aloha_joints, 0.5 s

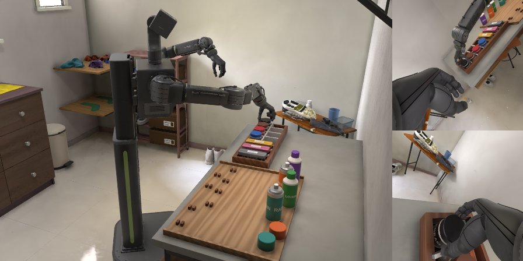R joints 82 4 -93 63 55 -58 54, 638 69 78, -1 0 -100, 97 26 -1, 64, tips 13 0 105, 20 77 105, 5 77 105, -8 34 54, -18 33 49. L joints 141 87 -122 115 -69 70 163, 429 332 273, 0 -1 -100, -71 71 -1, 15, tips 13 -25 105, 20 -53 105, 5 -54 105, -9 -34 55, -18 -33 50. Torso joints 682. Base. Camera -16 -1639 734, 15 92 -37, 99 -16 0
[2.463, 1.520, -2.130, 2.001, -1.207, 1.228, 2.848, 0.19, 0.013, -0.025, 0.105, 0.020, -0.053, 0.105, 0.005, -0.054, 0.105, -0.009, -0.034, 0.055, -0.018, -0.033, 0.050, 1.425, 0.074, -1.624, 1.100, 0.960, -1.015, 0.950, 0.80, 0.013, 0.000, 0.105, 0.020, 0.077, 0.105, 0.005, 0.077, 0.105, -0.008, 0.034, 0.054, -0.018, 0.033, 0.049, 0.682, 0.000, 0.000, 0.000]

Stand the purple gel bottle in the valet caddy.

[2.463, 1.520, -2.130, 2.002, -1.208, 1.228, 2.849, 0.19, 0.012, -0.025, 0.104, 0.020, -0.053, 0.105, 0.005, -0.054, 0.105, -0.009, -0.034, 0.055, -0.018, -0.033, 0.050, 1.490, 0.117, -1.582, 1.170, 1.007, -1.087, 0.930, 0.64, 0.013, 0.006, 0.105, 0.020, 0.072, 0.105, 0.005, 0.072, 0.105, -0.008, 0.034, 0.055, -0.017, 0.033, 0.049, 0.682, 0.000, 0.000, 0.000]
